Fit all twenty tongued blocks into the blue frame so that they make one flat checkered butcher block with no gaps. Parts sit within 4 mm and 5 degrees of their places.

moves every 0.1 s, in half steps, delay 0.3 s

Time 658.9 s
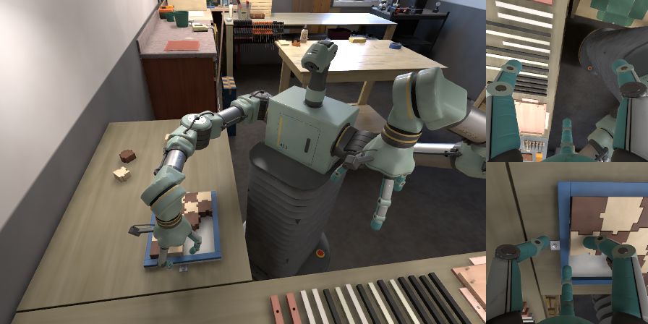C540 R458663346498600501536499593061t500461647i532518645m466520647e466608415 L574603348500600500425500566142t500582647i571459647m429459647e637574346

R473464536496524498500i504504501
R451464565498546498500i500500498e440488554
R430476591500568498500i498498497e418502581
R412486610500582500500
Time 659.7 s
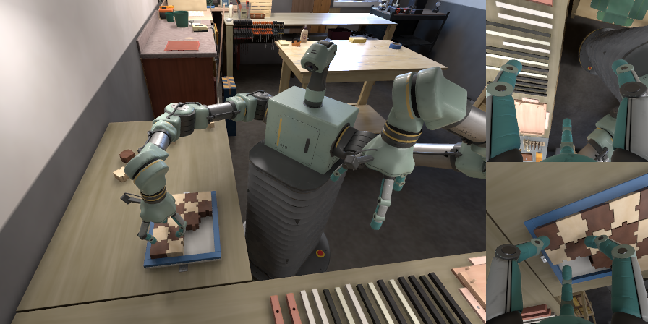C540 R446657361500600500571500571063t500461647i534520647m466520647e452605429 L574603348500600500425500566142t500582647i571459647m429459647e637574346

R401498624500594500500
R401498624500594498500
R402498622502594498500
R402498622502594498500
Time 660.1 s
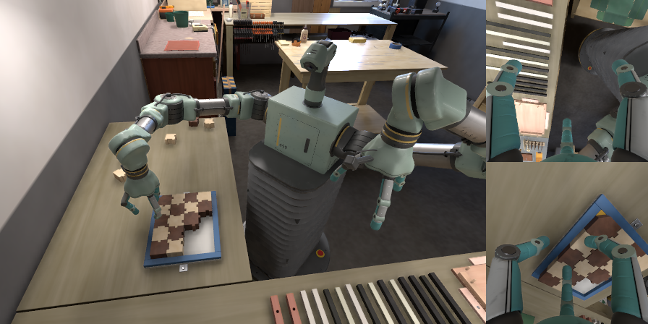C540 R428657381500600500597500523062t500461647i534520647m466520647e439607449 L574603348500600500425500566142t500582647i571459647m429459647e637574346

R402498622502594500500
R402498622500594502500
R402500622500594502500
R404506622500594500500
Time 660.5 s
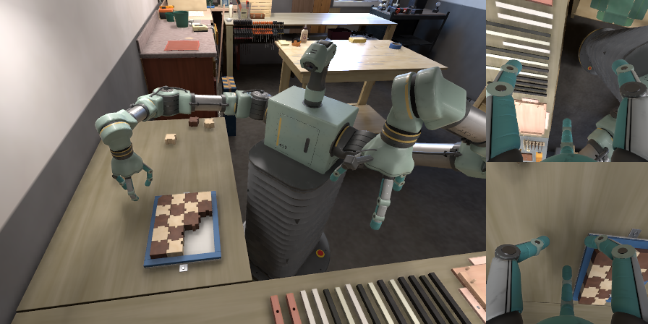C540 R411657402501600500595499468062t500461647i534520647m466520647e433609466 L574603348500600500425500566142t500582647i571459647m429459647e637574346

R410514610500584500500
R428522591500570500500
R450524563502548500500
R474518534502528500500
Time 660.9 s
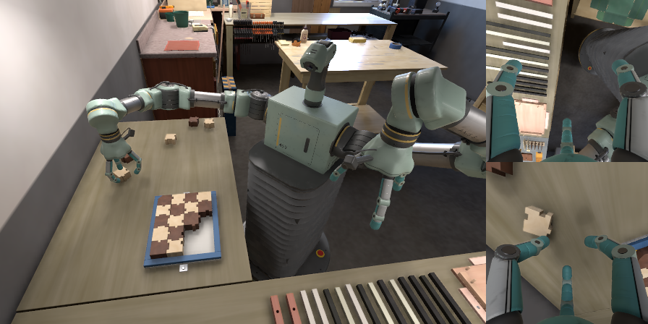C540 R394658422500600500563500422062t500461647i534520647m466520647e430611481 L574603348500600500425500566142t500582647i571459647m429459647e637574346

R491510513
hold
hold
hold
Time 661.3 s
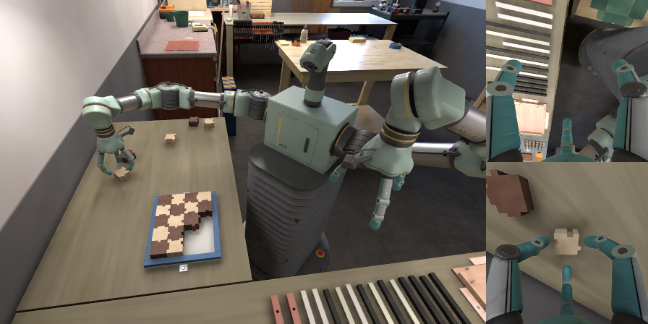C540 R386661432501600500540500408062t500461647i534520647m466520647e430613486 L574603348500600500425500566142t500582647i571459647m429459647e637574346

hold
hold
R504496500
R504496498
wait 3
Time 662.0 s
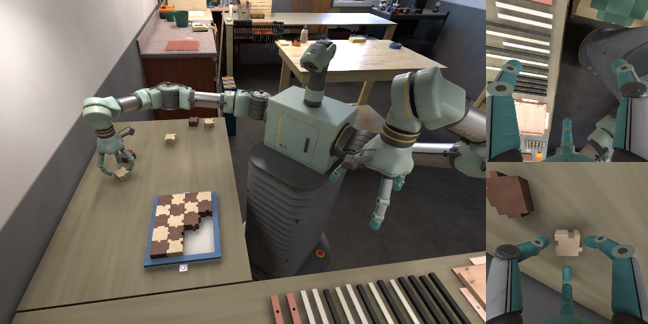C540 R385662433500600500539500408062t500461647i534520647m466520647e430614487 L574603348500600500425500566142t500582647i571459647m429459647e637574346

R502502500
R504508500
R504518502
R502524502
R502524502
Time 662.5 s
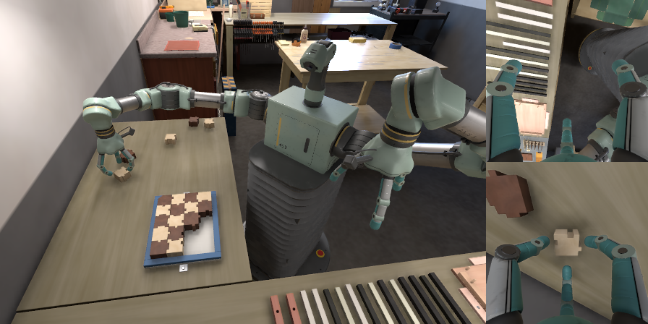C540 R386662432500600500539500408062t500461647i534520647m466520647e430614486 L574603348500600500425500566142t500582647i571459647m429459647e637574346

R502518502
hold
hold
R502498500
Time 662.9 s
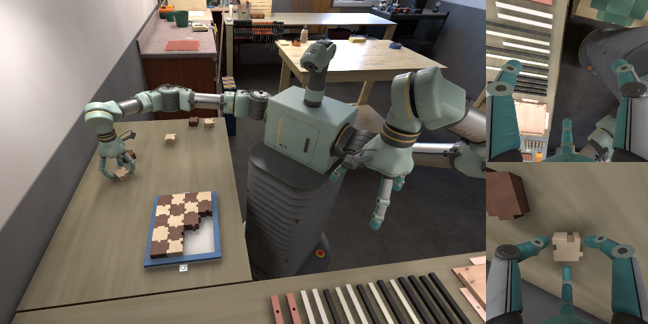C540 R386667432501600500539500408062t500461647i534520647m466520647e429616487 L574603348500600500425500566142t500582647i571459647m429459647e637574346

Rt500504500i496498500m504498500
Rt500512500i489494500m511494500
Rt500512500
Rt500513500i489494500m511494500
Rt500503499i497497499m503498499
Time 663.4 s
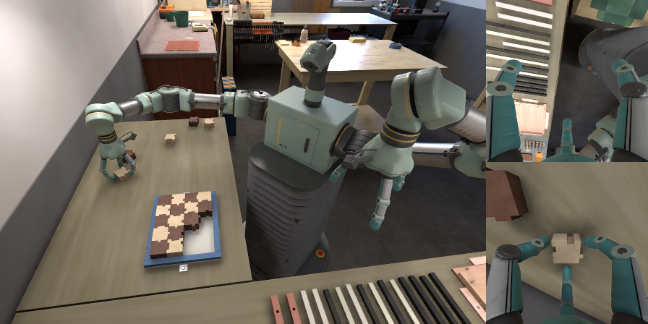C540 R386667432500600500539500408061t500462647i534519647m467519647e429617487 L574603348500600500425500566142t500582647i571459647m429459647e637574346

Rt500507497i491492496m508495496
Rt500511495i486489493m513491493
Rt500513495i484489493m515491494
Rm514492494
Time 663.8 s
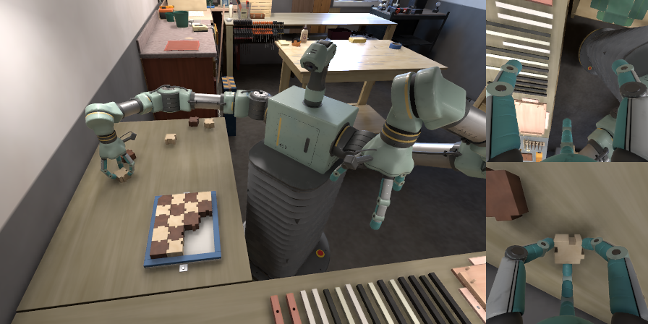C540 R386667432500600500539500408048t500468648i528518648m474516648e429617487 L574603348500600500425500566142t500582647i571459647m429459647e637574346

Rm513493495
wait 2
R502492502
R502486502
R502468502
R506452498500498502500i485488494
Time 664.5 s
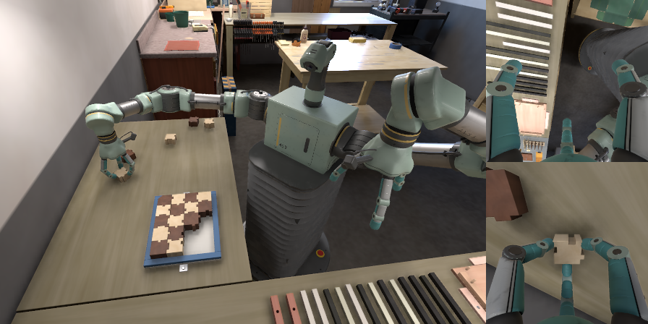C540 R386668432500600500539500408046t500469647i527517647m475515646e429617487 L574603348500600500425500566142t500582647i571459647m429459647e637574346

R519438491498488502500
R535436480500474500500
R563446464500452500500
R588460446500434500500
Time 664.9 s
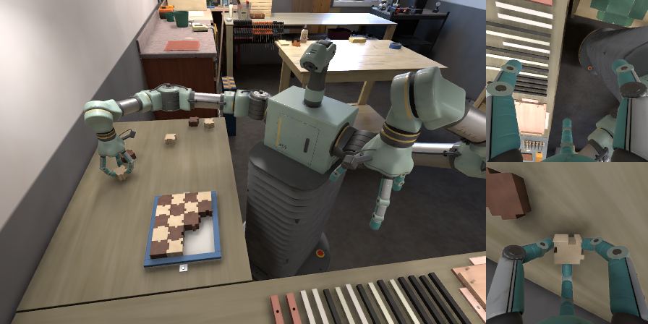C540 R386664432500600500539500408046t500469647i527517647m475515646e430615487 L574603348500600500425500566142t500582647i571459647m429459647e637574346

R609478435500418500500
R619490430500412500500e500498470
R623494426500408500500e501504460
R623496426500406500500e503498454
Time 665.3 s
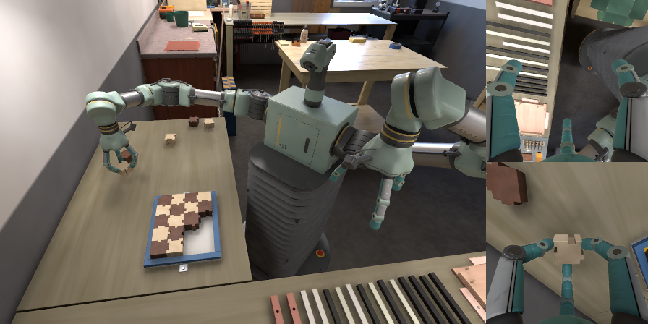C540 R394655427500600500559500419046t500469647i528517647m475515646e430610487 L574603348500600500425500566142t500582647i571459647m429459647e637574346

R621496426500406500500e506492446
R621498426500406500500e508488436
R621498426500406500500e511492429
R623498426500406500500i486488494
